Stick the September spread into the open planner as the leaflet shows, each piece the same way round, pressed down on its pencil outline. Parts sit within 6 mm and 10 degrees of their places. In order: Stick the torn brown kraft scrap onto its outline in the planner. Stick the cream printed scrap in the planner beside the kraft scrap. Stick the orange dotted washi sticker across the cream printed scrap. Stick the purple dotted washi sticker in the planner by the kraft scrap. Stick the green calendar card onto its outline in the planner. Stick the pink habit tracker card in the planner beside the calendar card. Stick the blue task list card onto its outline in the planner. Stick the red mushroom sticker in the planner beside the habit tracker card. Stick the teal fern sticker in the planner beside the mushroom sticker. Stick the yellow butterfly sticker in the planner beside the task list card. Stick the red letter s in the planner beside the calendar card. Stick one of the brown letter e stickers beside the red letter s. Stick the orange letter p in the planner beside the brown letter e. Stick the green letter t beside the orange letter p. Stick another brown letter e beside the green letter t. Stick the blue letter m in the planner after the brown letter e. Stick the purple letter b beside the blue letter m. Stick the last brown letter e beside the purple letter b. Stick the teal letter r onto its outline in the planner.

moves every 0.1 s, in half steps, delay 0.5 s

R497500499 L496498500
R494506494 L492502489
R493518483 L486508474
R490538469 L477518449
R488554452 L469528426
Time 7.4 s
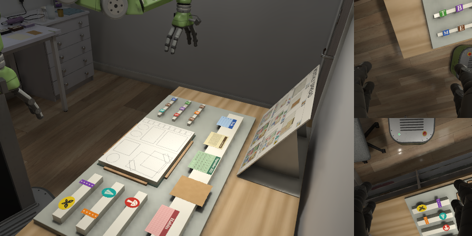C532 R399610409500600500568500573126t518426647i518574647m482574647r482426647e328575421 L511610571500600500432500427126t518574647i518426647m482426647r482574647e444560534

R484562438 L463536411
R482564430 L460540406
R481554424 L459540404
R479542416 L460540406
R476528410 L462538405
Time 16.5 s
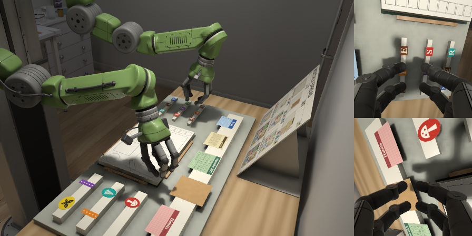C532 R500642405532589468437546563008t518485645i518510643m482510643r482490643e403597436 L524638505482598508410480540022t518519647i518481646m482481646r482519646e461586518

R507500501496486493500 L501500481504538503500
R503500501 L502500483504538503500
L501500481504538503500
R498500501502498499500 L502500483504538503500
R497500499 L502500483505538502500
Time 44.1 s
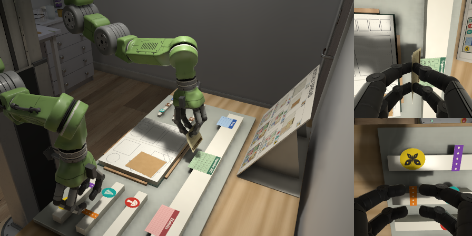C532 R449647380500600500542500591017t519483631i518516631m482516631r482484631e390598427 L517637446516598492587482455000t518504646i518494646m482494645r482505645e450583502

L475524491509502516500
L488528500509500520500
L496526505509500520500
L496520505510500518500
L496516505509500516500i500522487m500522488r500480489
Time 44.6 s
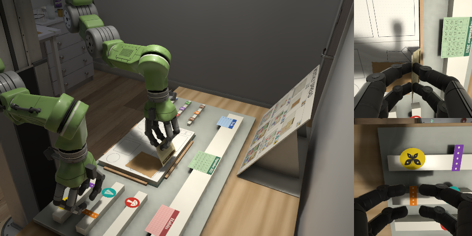C532 R449647380500600501542499591017t519483631i518516631m482516631r482484631e390598427 L497639432511599494587488452000t518504646i518494646m482494645r482505645e442584497

L496510505509500516500
L496510505509500516500
L496510505508500514500
L496510505508500514500
L497508504508500514500
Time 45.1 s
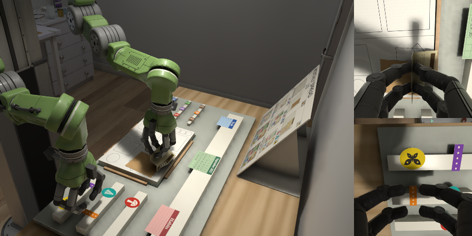C532 R449647380500600500542500591017t519483631i518516631m482516631r482484631e390598427 L493646431495600503587505451000t518504645i518494646m482494645r482505645e448581490

L499508503507500512500
L499508503507500512500e523490480
Re502496499 L497510504506500511500t500488493i500524486m500522487e522496481
L497506504506500511500e522496481
L499502503504500507500
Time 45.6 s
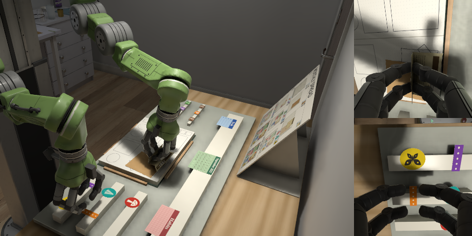C532 R449647380500600500542500591017t519483631i518516631m482516631r482484631e390598427 L492649432480597511585523453000t518504645i518493646m482494646r482505645e455576484

L497500504502500504500
hold
hold
hold
hold
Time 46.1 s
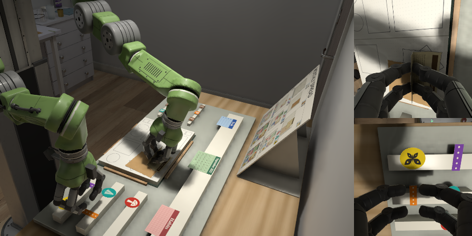C532 R449648380500600501542499591017t519483631i518516631m482516631r482484631e390598427 L492651432470594517582535454000t518504645i518493646m482494646r482505645e460574479

hold
L500500504
hold
hold
hold
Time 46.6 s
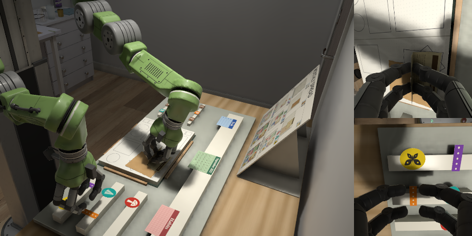C532 R449647380500600501542499591017t519483631i518516631m482516631r482484631e390598427 L491651432469593517581536454000t518504645i518493646m482494646r482505645e461573478

L499504503t500488495i500521488m500521488r500482491
L499512503t500490495i500519489m500519489r500484491
L499514503t500491496i500518490m500517490r500485492
L499512503t500492496i500517491m500516491r500486493
L497510504t500493497i500517491r500487494
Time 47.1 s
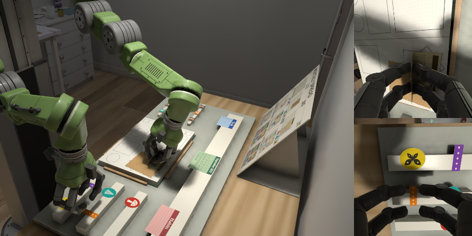C532 R449647380500600501542499591017t519483631i518516631m482516631r482484631e390598427 L492651433469593517581536454000t518504645i518493646m482494646r482505645e461573478

Lt500495498i500517492m500516492r500488495
Li500516492m500515492r500489495
hold
hold
Lt500501500i500497500m500497500r500500501
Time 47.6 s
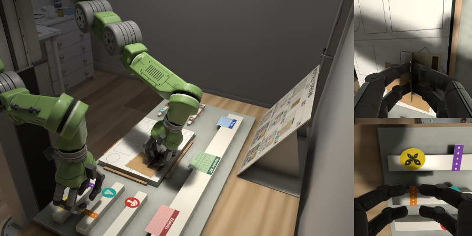C532 R449647380500600501542499591017t519483631i518516631m482516631r482484631e390598427 L492653432469594517582535454000t519503644i518492646m482494646r482505645e462574478

Lt500501500
Lm500497500
Lt500501501i500497500m500497500
Li500497500m500496500r500502501
Lt500501501i500497500m500496501
Li500497500m500495501r500503501
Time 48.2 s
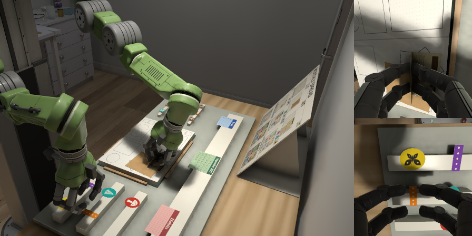C532 R449647380500600501542499591017t519483631i518516631m482516631r482484631e390598427 L492653432469594517582535454000t519503644i518491647m482493646r482504645e462574478

Li500496500m500495501
hold
hold
hold
Li500486501m500487501
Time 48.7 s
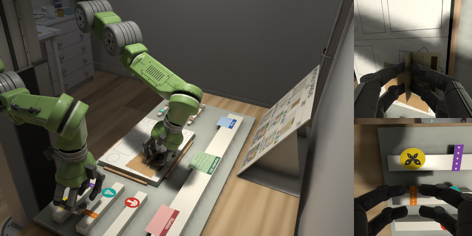C532 R449647380500600501542499591017t519483631i518516631m482516631r482484631e390598427 L492654432469594517582535454001t519501644i518485647m482486646r482503644e462574478

L496504505501498502500m500487501
Li500486501m500487501
Li500486499m500486500
Li500486499m500486500
Li500487499m500486500r500505503
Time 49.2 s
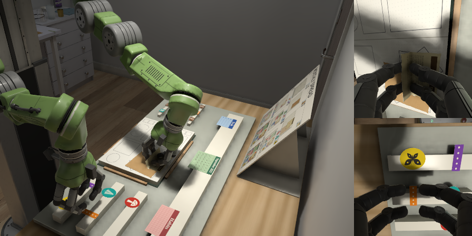C532 R449647380500600501542499591017t519483631i518516631m482516631r482484631e390598427 L492654432469594517582535454004t519501643i518481647m482483647r482503644e462574478

hold
hold
hold
hold
hold
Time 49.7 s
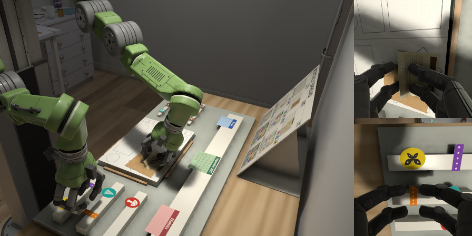C532 R449647380500600501542499591017t519483631i518516631m482516631r482484631e390598427 L492654432469593517582536455023t519500643i518461648m482470648r482501643e462574478

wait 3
L496504505500498500500
hold
hold
L496502505
hold
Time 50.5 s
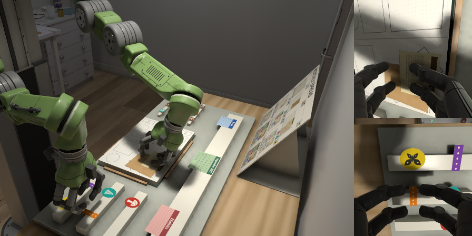C532 R449647380500600501542499591017t519483631i518516631m482516631r482484631e390598427 L492654432468593517582536455032t519501643i518453647m482463648r482502644e462574478

L496498505
L496494505
L497488504i500498499m500490498
L497484504m500490499
L496488505496500493500m500491499
L492492507492502486500m500495500
L485494510489502479500m500497500
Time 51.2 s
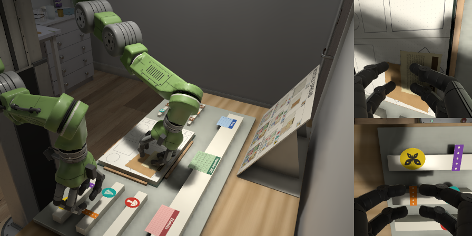C532 R449647380500600501542499591017t519483631i518516631m482516631r482484631e390598427 L492654432468593517582536456033t519502644i518453647m482463648r482503645e462574478

L483492511486500474500
L483492511485500472500
L485492510486502474500
L489496508489502479500
L492498507492500486500
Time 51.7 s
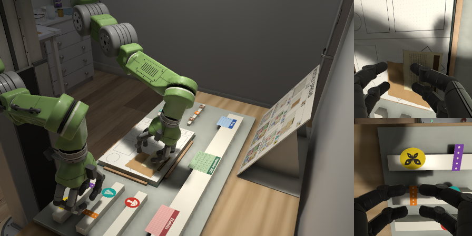C532 R449648380500600501542499591017t519483631i518516631m482516631r482484631e390598427 L491651433475596513584528454036t519503644i518451646m482452647r482506646e458577482

L495498503496500493500
hold
hold
L499500503
L500500504t500514502i500523501m500522500r500516501
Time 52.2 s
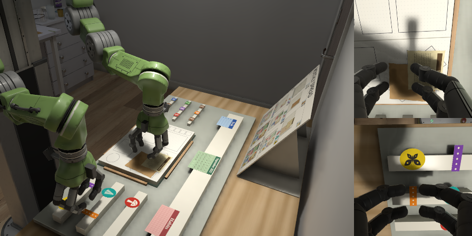C532 R449647380500600501542499591017t519483631i518516631m482516631r482484631e390598427 L488649435497600502587504452036t519503644i518451646m482451647r482506646e443587495

L503504510t500520502i500526500m500526500r500517501
L507506517
L509508520
L508510519
L505516513
L501518506
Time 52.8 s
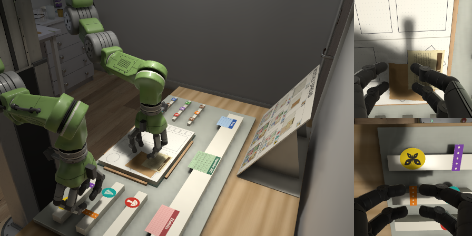C532 R449647380500600501542499591017t519483631i518516631m482516631r482484631e390598427 L488649435500600500587500452035t519505645i518454647m482454647r482508646e441588497

L499512503
L496506502
L496498502
L500490500r500502501
L518488490
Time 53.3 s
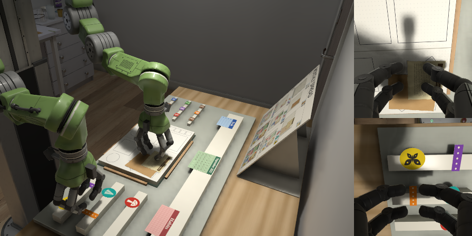C532 R449647380500600501542499591017t519483631i518516631m482516631r482484631e390598427 L490652439500600500587500451030t519523647i518477646m482477647r482522647e441590499

L532492483
L526506488r500500499
L510516497
Lr500499500
hold
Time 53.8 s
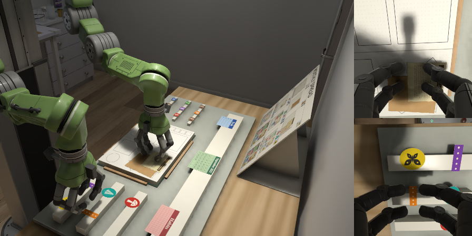C532 R449648380500600501542499591017t519483631i518516631m482516631r482484631e390598427 L490653439500600500587500452030t519523646i518477646m482477647r482523647e441590499

L497498504
L495490498
L480488472
L468494449
L474506460
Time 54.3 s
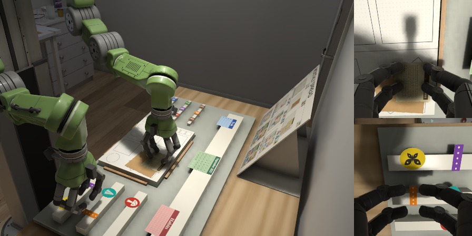C532 R449647380500600500542500591017t519483631i518516631m482516631r482484631e390598427 L495653436499600500587500451030t519523646i518477646m482477646r482522646e445588495

L490514485
L498512501
L498508505r500501500
Lr500502500
hold
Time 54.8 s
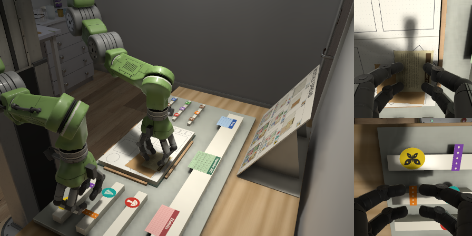C532 R449647380500600500542500591017t519483631i518516631m482516631r482484631e390598427 L492652430500600500587501451030t519523646i518477646m482477647r482522647e445587492

R500502500 L498504505t500497500i500502500m500502500r500498500
R501512502500502500500 L501492506499500498500t500494499i500508498m500509498r500491498
R501524502498502501500 L506476511t500481493i500526490m500527489r500473489
R499530503 L519462522496500493500t500471485i500540477m500540477r500460477
R499532503 L534464536493498488500t500504502i500495503m500494503r500506503
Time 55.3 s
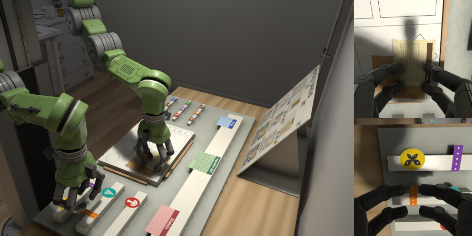C532 R449647380500600500542500591017t519483631i518516631m482516631r482484631e390598427 L490653428500600500588500452030t519523646i518477646m482477646r482522646e445588490

R497526504 L552476554490498482500m500486506
R499520503 L562488564489498479500t500512505m500486506
L546494548492498486500
hold
R498500501 L501500502501500497500
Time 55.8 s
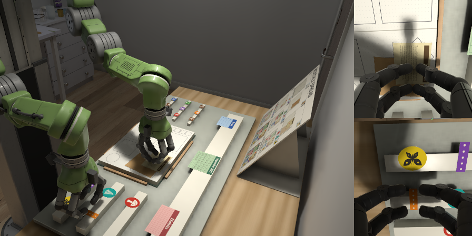C532 R450652380499600500542500591017t519483631i518516631m482516631r482484631e390600427 L492649430502600498587497452000t519508641i518497639m482495640r482505640e444587493

L497502499r500501500
hold
R498498501r500499500
L508498511498500496500
R496500502 L522498524495498491500
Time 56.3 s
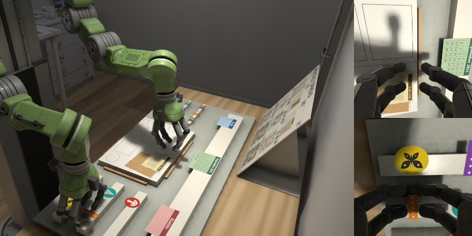C532 R450657380500600500542500591017t519483631i518516631m482516630r482484631e390601428 L504645441515599491587483454022t519520647i518481647m482481647r482519647e442591502

L542496543492498486500
L562494564489498479500
L575494575486496474500
L580496579485496472500
L579496578486496471500
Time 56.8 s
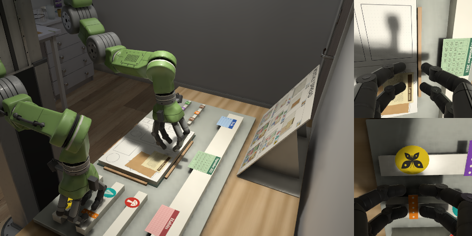C532 R450657380500600500542500591017t519483631i518516631m482517631r482484630e389601428 L505646441516598491587482454023t519520647i518481647m482481647r482520647e442591503

L578494576487496473500
L567496564489496476500
L549498548492496481500
L527498529495498487500
L511498512
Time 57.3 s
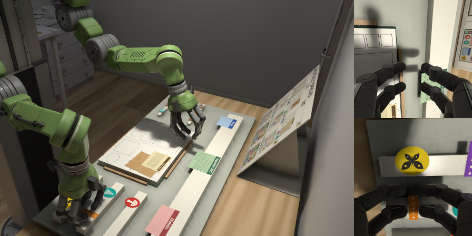C532 R449657380500600500542500591017t519483631i518516631m482516630r482483630e389602428 L522644457535592482582461459023t519520647i518481647m482481647r482520647e438597514

hold
hold
Rm500501501
hold
hold
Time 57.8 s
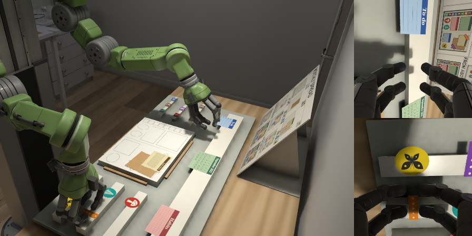C532 R449657380500600500542500591017t519483631i518516631m482516630r482483630e389602428 L538644472551582476575443465023t519520647i518481647m482481647r482520647e436601520

L497498499
hold
L497498499
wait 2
Rt500504500i500497500m500497500r500503500
Rt500505500i500495500m500495500r500505500
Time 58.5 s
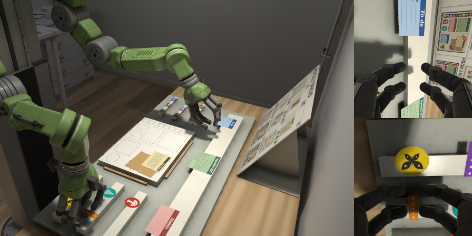C532 R449657380500600500542500591017t519483631i518516631m482516630r482483630e389602428 L538643472552582476574442465023t519520647i518481647m482481647r482520647e436601520

Rt500505500
Rt500504500i500496500m500495500r500505500
Rt500500499i500497499m500498499r500502499
Rt500501498i500496497m500495497r500505497
hold
Rt500502499i500496498m500494497r500506497
Rt500502500
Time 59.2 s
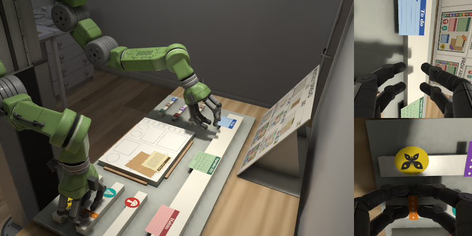C532 R449657380500600500542500591010t519487631i518513631m482514630r482486630e389602428 L538643472552582476574442465023t519520647i518481647m482481647r482520647e436601520

hold
R498492501
R499484503
R502476504
R505472509500502500500
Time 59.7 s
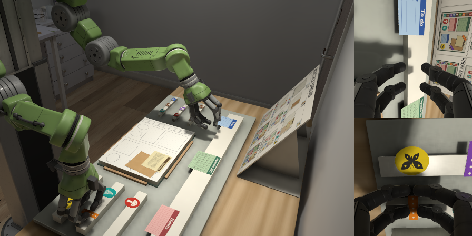C532 R449657380500600500542500591003t519489629i518508628m482513630r482487630e389602428 L538643472552582476574442465023t519520647i518481647m482481647r482520647e436601520

R518474524500510500500
R536480544500520500500
R552490563500528500500
R563496577502532499500
R566500583502534499500
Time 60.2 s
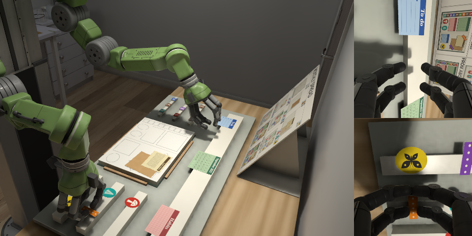C532 R450654380500600500542500591000t519491629i518506628m482513631r482487630e389601428 L538643472552582476574442465023t519520647i518481647m482481647r482520647e436601520

R567500582502536499500
R567498582501536497500
R566498583501536497500
R567500584502536499500
R568500583502536499500
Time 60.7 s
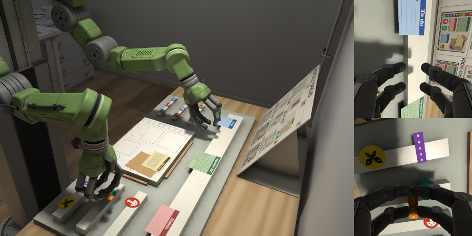C532 R458650391500600499557501582000t519491629i518506628m482513631r482487630e393601429 L538643472552582476574442465023t519520647i518481647m482481647r482520647e436601520

R567498582501536497500
R566498580501536497500
R563498577502534499500
R557500571502530499500
R542506552501522497500
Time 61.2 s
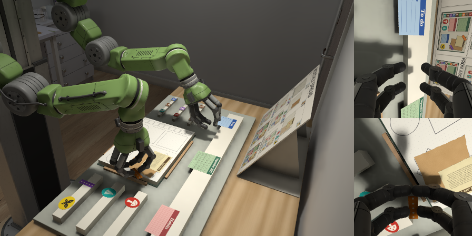C532 R478650415499600500582501557000t519491629i518506628m482513631r482487630e405601433 L538643472552582476574442465023t519520647i518481647m482481647r482520647e436601520

R523512530501514497500
R508508511
R501502502
hold
hold
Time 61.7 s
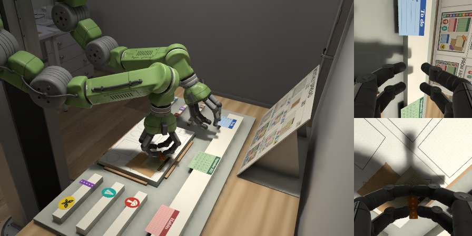C532 R494650435499600500595501531000t519491629i518506628m482513631r482487630e420598438 L538643472552582476574442465023t519520647i518481647m482481647r482520647e436601520

hold
hold
hold
R498498496
hold
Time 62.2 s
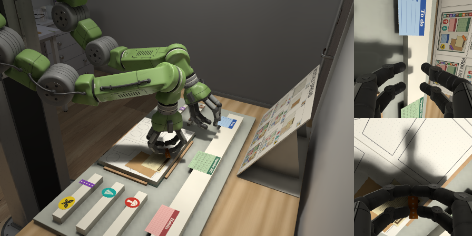C532 R499652441500600500597500522000t519491629i518506628m482513631r482487630e423597440 L538643472552582476574442465023t519520647i518481647m482481647r482520647e436601520

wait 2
R496508500
R495518498
R495522498
R497520499
R497512499
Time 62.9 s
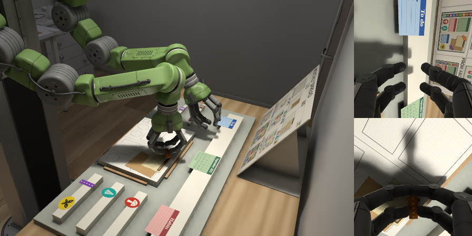C532 R499652440500600500597500523000t519491629i518506628m482513631r482487630e423597440 L538643472552582476574442465023t519520647i518481647m482481647r482520647e436601520

hold
hold
hold
Rt500498500i500502501m500496498r500504498
Rt500495501i500507502m500500499r500500499
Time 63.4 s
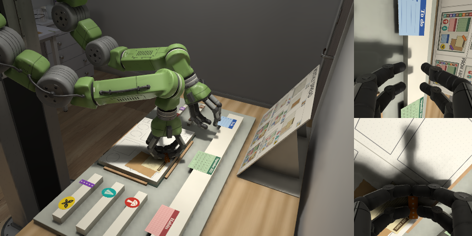C532 R499657440500600500597500523000t519491629i518506628m482513631r482487630e422598440 L538643472552582476574442465023t519520647i518481647m482481647r482520647e436601520

Rt500493502i500509503m500503500r500497500
Ri500508502r500496500
hold
Rr500498500
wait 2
R498494501
